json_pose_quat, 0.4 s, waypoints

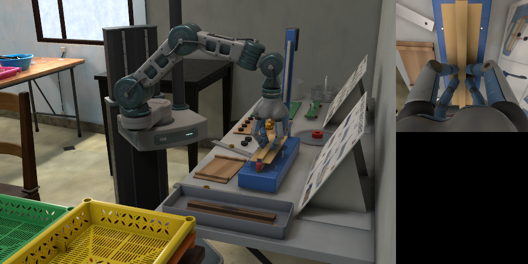R 508 227 106, 0 0 -100, 99 -11 0, 25, tips 0 -22 156, 22 0 157, 0 22 157, -21 0 156. Base. Camera 1571 -578 613, -84 43 -33, 46 89 -2
{"arm": {"position": [0.508, 0.227, 0.106], "rotation": [0.001, -0.745, -0.667, 0.002], "gripper": 0.025, "thumb": [0.000, -0.022, 0.156], "index": [0.022, 0.000, 0.157], "middle": [0.000, 0.022, 0.157], "ring": [-0.021, 0.000, 0.156]}, "base": [0.000, 0.000, 0.000]}

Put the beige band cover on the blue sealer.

{"arm": {"position": [0.508, 0.227, 0.081], "gripper": 0.010, "thumb": [0.000, -0.009, 0.150], "index": [0.001, 0.000, 0.146], "middle": [0.000, 0.002, 0.146], "ring": [-0.001, 0.000, 0.146]}}
